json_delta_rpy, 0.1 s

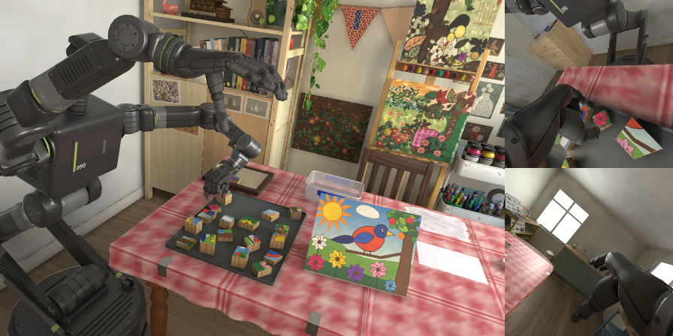R 750 -245 550, 63 8 -77, 76 15 63, 96, tips 15 -12 123, 21 106 124, 4 106 125, -13 107 122, -28 104 102. L 464 232 68, -1 0 -100, 62 78 0, 28, tips 15 -17 124, 15 -76 125, 7 -44 74, -10 -40 66, -21 -39 60. Base. Camera 961 -781 702, -31 86 -41, 91 39 12

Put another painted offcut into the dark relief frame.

{"right": {"position": {"x": -0.3, "y": 0.5, "z": 0.3}}, "left": {"grip": 0.28}}
